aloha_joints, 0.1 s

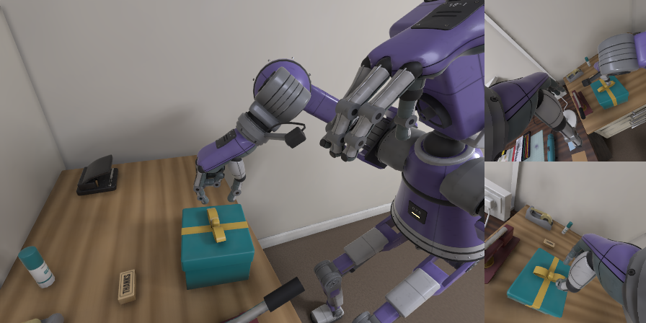R joints 150 26 -97 85 77 -84 71, 632 -74 179, -1 0 -100, 98 -19 -1, 21, tips 15 21 124, 15 72 125, 6 43 74, -10 40 66. L joints 163 29 -72 90 90 -108 61, 492 80 368, 0 0 -100, -100 0 0, 96, tips 15 12 123, 21 -106 124, 4 -106 125, -13 -107 122. Torso joints 273. Camera 730 244 465, -35 -78 -52, -93 36 8
[2.843, 0.506, -1.252, 1.568, 1.571, -1.890, 1.063, 1.00, 0.015, 0.012, 0.123, 0.021, -0.106, 0.124, 0.004, -0.106, 0.125, -0.013, -0.107, 0.122, 2.626, 0.445, -1.686, 1.489, 1.351, -1.462, 1.232, 0.22, 0.015, 0.021, 0.124, 0.015, 0.072, 0.125, 0.006, 0.043, 0.074, -0.010, 0.040, 0.066, 0.273]

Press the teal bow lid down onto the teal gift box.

[2.843, 0.506, -1.252, 1.568, 1.571, -1.890, 1.063, 1.00, 0.015, 0.012, 0.123, 0.021, -0.106, 0.124, 0.004, -0.106, 0.125, -0.013, -0.107, 0.122, 2.647, 0.464, -1.670, 1.502, 1.368, -1.487, 1.218, 0.26, 0.015, 0.018, 0.124, 0.015, 0.075, 0.125, 0.006, 0.043, 0.073, -0.010, 0.040, 0.066, 0.273]
